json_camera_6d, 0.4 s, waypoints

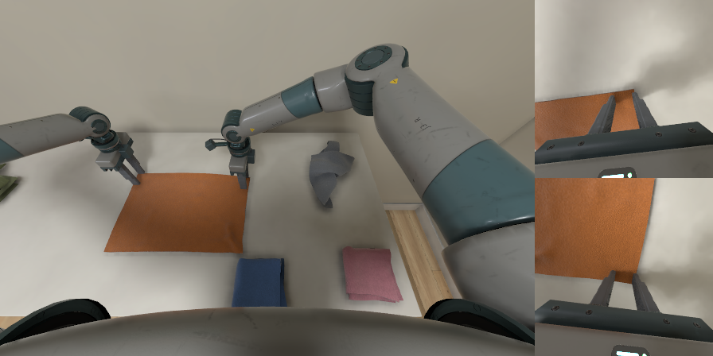R -85 9 777, 0 57 82, 9 -82 57, 40. L -485 -6 786, 0 57 82, 0 -82 57, 40. Base. Head 0 55. Camera 1485, 0 -57 -82
{"right": {"position": [-0.085, 0.009, 0.777], "rotation": [-0.996, -0.074, 0.045, 0.087, -0.818, 0.569], "gripper": 0.040}, "left": {"position": [-0.485, -0.006, 0.786], "rotation": [-1.000, -0.004, 0.000, 0.003, -0.823, 0.568], "gripper": 0.040}, "base": [0.000, 0.000, 0.000], "head": [0.000, 0.960]}

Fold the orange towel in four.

{"right": {"position": [-0.085, 0.013, 0.783], "rotation": [-0.996, -0.074, 0.045, 0.087, -0.818, 0.569], "gripper": 0.040}, "left": {"position": [-0.485, -0.002, 0.792], "rotation": [-1.000, -0.004, 0.000, 0.003, -0.823, 0.568], "gripper": 0.040}, "base": [0.000, 0.000, 0.000], "head": [0.000, 0.959]}
